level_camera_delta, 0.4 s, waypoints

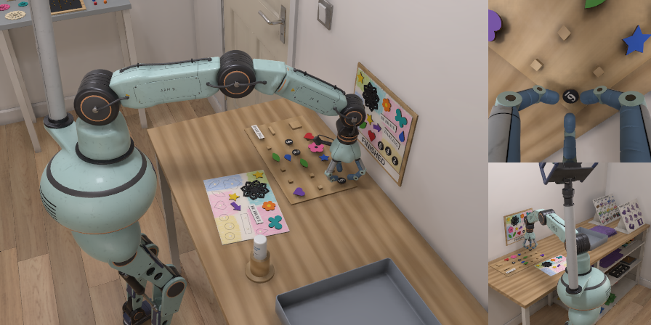R 296 1133 1257, 0 100 0, 81 0 58, 35, tips 0 -25 133, 22 13 133, -22 13 133. Base. Camera 1968, -1 65 76, 100 1 0

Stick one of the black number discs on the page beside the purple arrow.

R503521500500504499499t500501499i500500500m500500500 B500500500
